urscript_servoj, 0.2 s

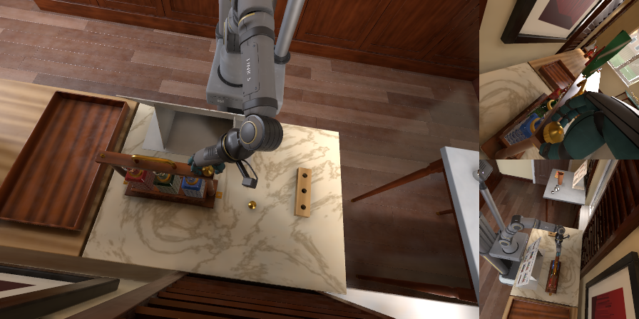R joints -8 25 4 86 -39 78 108, 515 -19 255, 0 1 -100, 7 -100 -1, 33, tips 13 16 104, 20 61 105, 4 61 105. Torso joints 574. Base. Camera 705 44 802, -39 2 -92, -13 99 8
servoj([-0.1392, 0.4292, 0.0646, 1.4955, -0.6768, 1.3666, 1.8894])
rq_move(151)
set_thumb([0.013, 0.016, 0.104])
set_index([0.020, 0.061, 0.105])
set_middle([0.004, 0.061, 0.105])
set_torso([0.574])
set_base([0.000, 0.000, 0.0000])

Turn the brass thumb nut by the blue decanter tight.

servoj([-0.0353, 0.1942, 0.1097, 1.8204, -0.7323, 0.8851, 1.3976])
rq_move(141)
set_thumb([0.013, 0.014, 0.104])
set_index([0.020, 0.063, 0.105])
set_middle([0.005, 0.063, 0.105])
